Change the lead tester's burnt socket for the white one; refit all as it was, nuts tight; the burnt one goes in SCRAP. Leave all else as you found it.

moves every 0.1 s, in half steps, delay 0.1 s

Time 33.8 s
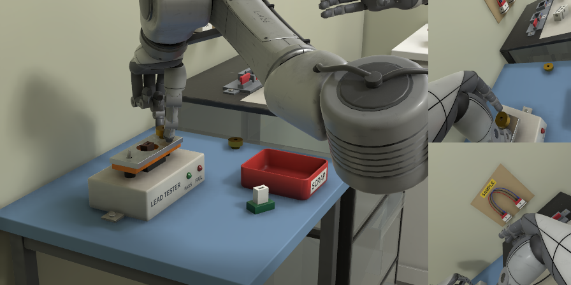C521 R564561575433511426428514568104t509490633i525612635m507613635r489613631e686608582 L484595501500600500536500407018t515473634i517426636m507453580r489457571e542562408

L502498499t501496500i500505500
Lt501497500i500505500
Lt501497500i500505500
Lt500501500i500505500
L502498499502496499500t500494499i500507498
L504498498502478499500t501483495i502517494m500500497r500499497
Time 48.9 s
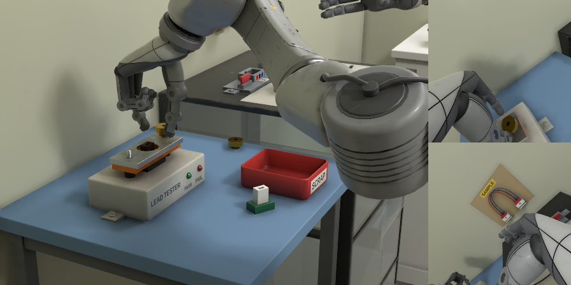C521 R564561575433511426428514568104t509490633i525612635m507613635r489613631e686608582 L480594501501600500588499452023t513481635i517432634m507453580r489456571e544566414

L508500534t502489499
L518498514t503486499i500497500
L532498484t503485498
L542498464t502490499e500516455
L543498461t500499500
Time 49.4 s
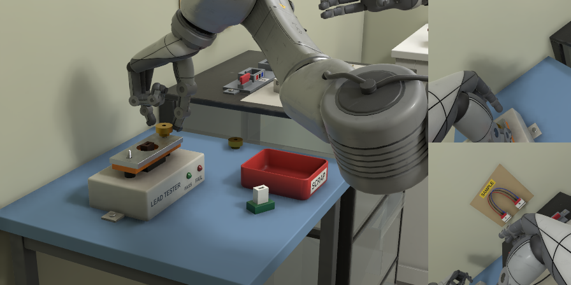C521 R564561575433511426428514568104t509490633i525612635m507613635r489613631e686608582 L485594504500600500588500452014t515469633i517426635m507453580r489456571e545569413

L521496465t499504501
L498500468t499506501
L490500462i499509499
L494500456i499512499
L484500477i499517499
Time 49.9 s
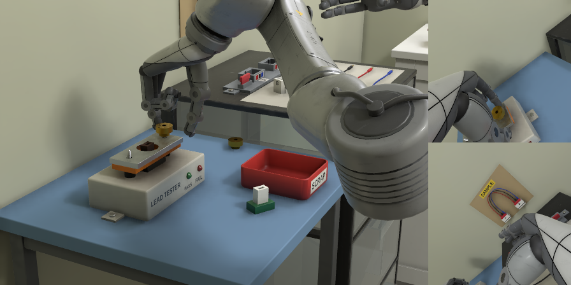C521 R564561576433511426428515568104t509490633i525612635m507613635r489613631e686608582 L487594498500600500587500451025t515473634i516412636m507453580r489456571e545570405

L472500507i501519498
L460498533i501512498
L460500537
L482498531i500499500
L505496524i499493501
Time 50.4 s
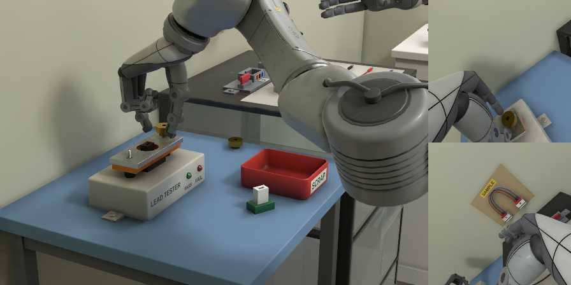C521 R564561575433511426428514568104t509490633i525612635m507613635r489613631e686608582 L479594501501600499588499452022t513481635i517433634m507453580r489456571e544566414

L511498530t501492499
L509498536t502489499i500495501
L521498516t502486498
L533498490501502502500t503483498
L520498468501514502500t502491498
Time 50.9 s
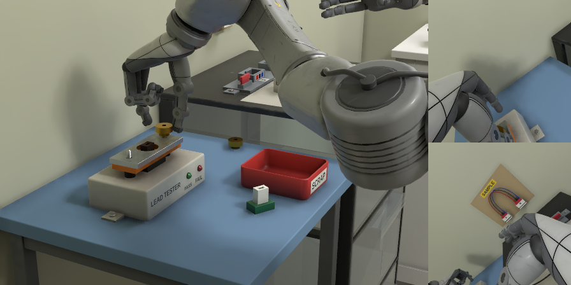C521 R564561575433511426428514568104t509490633i525612635m507613635r489613631e686608582 L483594506500600500588500452018t515473634i517426636m507453580r489456571e545568415

L499498462502526499500t500501500
L490496476502522499500t499505501e494488474
Lt499505501
hold
hold
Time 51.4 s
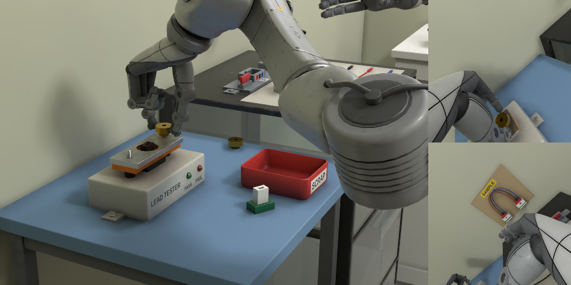C521 R564561575433511426428514568104t509490633i525612635m507613635r489613631e686608582 L483594501500600500580500440018t515473634i517426636m507453580r489456571e544567409

L503498496500500500500
hold
Lt501496500i500504500
L502500495t501495500i500505500
L502502495499502498500t501495500i500505500
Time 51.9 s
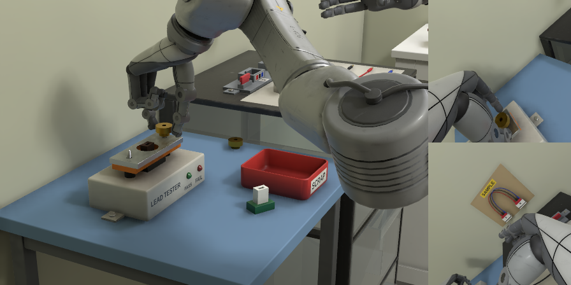C521 R564561575433511426428514568104t509490633i525612635m507613635r489613631e686608582 L484594501500600500580500440014t515471634i517429636m507453580r489456571e544567409

L502500495499500498500t501496500i500506500
Lt501497500i500501499
Li500505498
Lt501491497i502512496m500500498r500500498
Lt501484495i503520494m500500496r500500497
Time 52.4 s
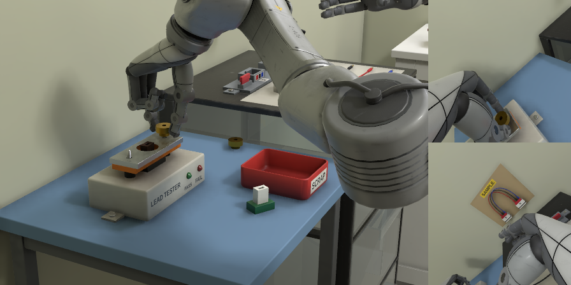C521 R564561575433511426428514568104t509490633i525612635m507613635r489613631e686608582 L484595500501600500580499440010t516467634i517430635m507453579r489456570e544567409

L501498497500496500500t501482494i503521493r500500497
L501494497501488502500t501483494m500500497r500500497
L503492496501482502500t501482494m500500497r500500497
L503490496500480500500t501482494m500500497r500500497
L503490496500486500500t501482495m500500497r500500497
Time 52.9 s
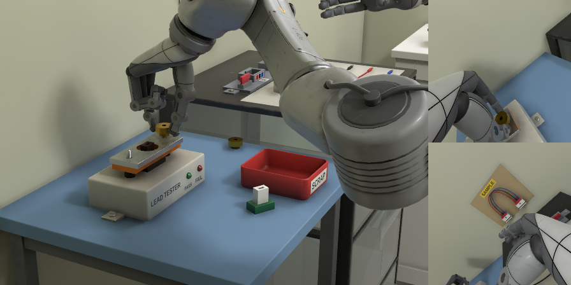C521 R564561575433511426428514568104t509490633i525612635m507613635r489613631e686608582 L484594500501600500587499450009t516467634i516432635m507453574r489456566e544568410

L503488496t501482495m500500497r500499497
Lt501482495i503519494m500500497r500499497
L501494497500498500500t501482494m500500497r500499497
L502490499t501482494m500500497r500499498
L502480499t501482494m500499498r500499498
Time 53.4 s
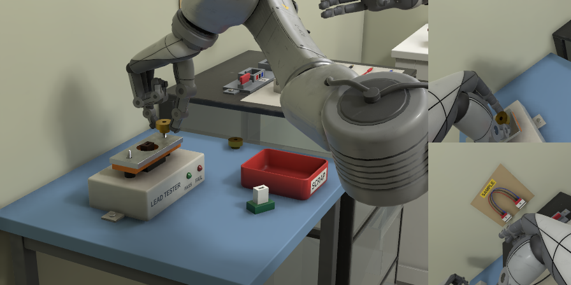C521 R564561575433511426428514568104t509490633i525612635m507613635r489613631e686608582 L484592500500600500588500452009t516467634i516432635m507453569r489455561e544567411

L506474490t501482494m500499498r500499499
L514476480t501482494m500499499r500499499
L529492464t501482494
L544516445t501482494
L554536433t501482494
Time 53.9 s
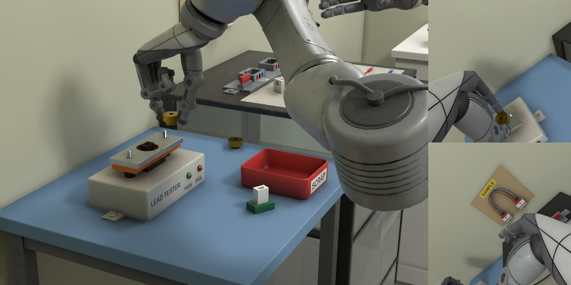C521 R564561575433511426428514568104t509490633i525612635m507613635r489613631e686608582 L489590494500600500588500452010t516467634i516432635m507452568r489454560e544569403

L556552428t500482494
L554564433t500482494e527546424
L549574440t500482494
L538570455t500482494
L523560471t500482494
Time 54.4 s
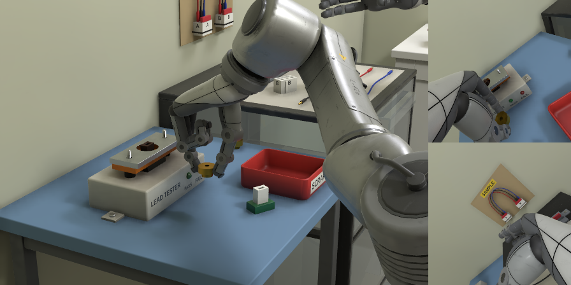C521 R564561575433511426428514568104t509490633i525612635m507613635r489613631e686608582 L502608478500600500588500452010t516468634i516432635m507452568r489454560e552581385

L514544487t500482494
L506530495t500482494
L503518496t500482494
Lt500482494
L502500499t500482494
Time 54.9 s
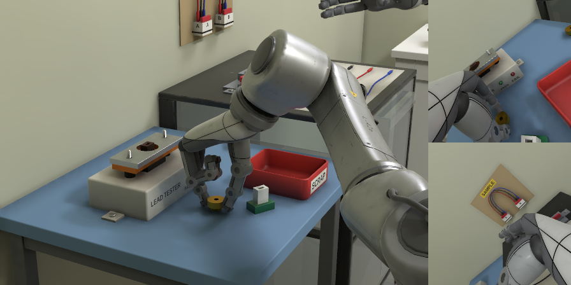C521 R564561575433511426428514568104t509490633i525612635m507613635r489613631e686608582 L503614477500600500588500452010t516468634i516432635m507452568r489454560e554585382

Lt500481494
Lt500481494
Lt500482494
Lt500482494
L502498499t500482494
Lt500481494
Lt500481494
Lt500482494
L502500499t500482494
Lt500486496i503514496
Lt500495499i501505499
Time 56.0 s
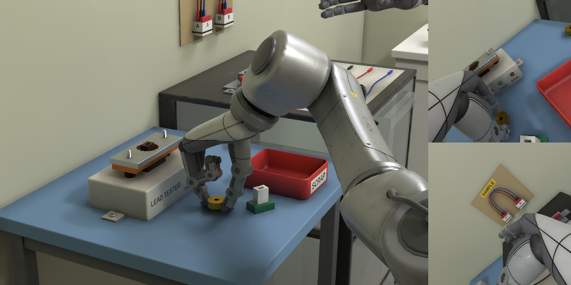C521 R564561575433511426428514568104t509490633i525612635m507613635r489613631e686608582 L503614477500600500588500452010t516468634i516432635m507452568r489454560e554585383

Lt500501500i500499500
hold
L502496499t500501500
L502484499i500499500
L499468498t500502500i500497500
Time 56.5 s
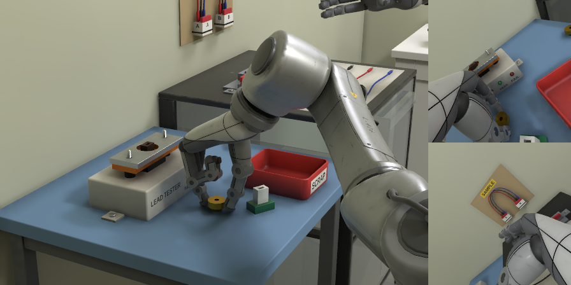C521 R564561575433511426428514568104t509490633i525612635m507613635r489613631e686608582 L503614477501600500588500452013t515470634i517430635m507452568r489454560e554585383

L496450500504500498500t499507500i500492500m500501503r500501503
L490436503509498496500t499510500i500490500m500501506r500501506
L475426508514498493500t498511500i500489500m500500506r500501506
L455422518518496491500t499510500i500490500m500500507r500501506
L435436527522496489500m499500506r500501505
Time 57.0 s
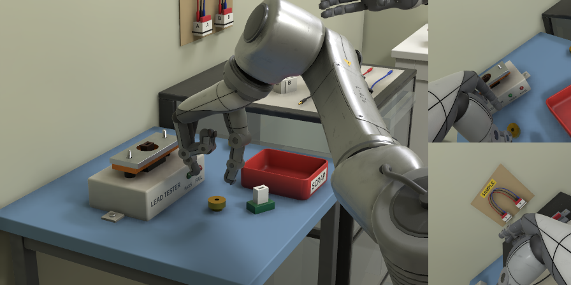C521 R564561575433511426428514568104t509490633i525612635m507613635r489613631e686608582 L499599479504600507588500453029t513481634i517418636m507452574r489455566e550578386

L424454535523496489500m499501505r500501504e477468545
L418482538523496489500
L421502534526494489500
L444520523522494491500m500500501
L471526510517496494500
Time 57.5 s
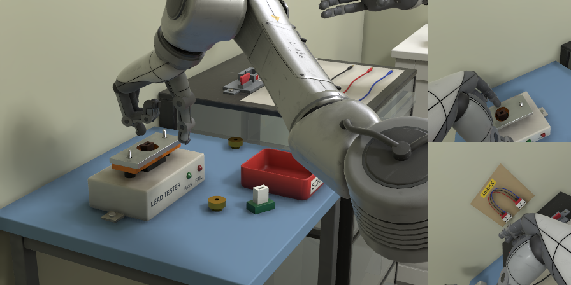C521 R564561575433511426428514568104t509490633i525612635m507613635r489613631e686608582 L479593489516594529590498457036t513486634i517413635m506453580r489456571e546574396

L492526502510498497500
L499520498r500500501
L501516497
L502514499
hold
